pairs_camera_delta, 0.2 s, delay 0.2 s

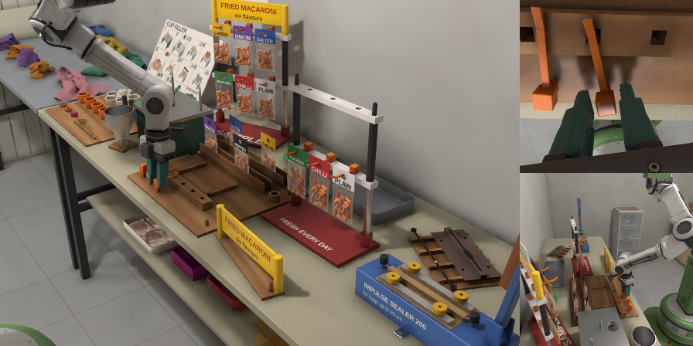R -280 20 1799, -6 92 39, 74 30 -61, 28. Base. Camera 882, -2 -89 -46

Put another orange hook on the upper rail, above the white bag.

position x=+0 y=+0 z=+0 rotation rx=+0.1 ry=+0.0 rz=+0.0 grip=-28
